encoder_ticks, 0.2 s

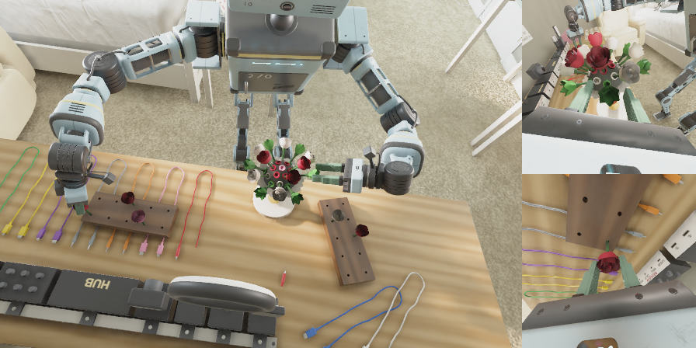R joints 121 62 -90 65 -107 80 -107, 602 -607 98, 18 -29 -94, 92 38 6, 36. L joints 100 34 -55 74 134 -82 -95, 564 97 218, -27 -91 -31, -83 38 -40, 54. Torso joints 348. Base. Camera 961 -135 880, -51 8 -86, 5 100 7
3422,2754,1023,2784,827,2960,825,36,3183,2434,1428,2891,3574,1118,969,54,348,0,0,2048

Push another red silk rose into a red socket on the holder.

3453,2756,1033,2791,822,2999,817,31,3203,2447,1430,2866,3570,1085,985,54,348,0,0,2048
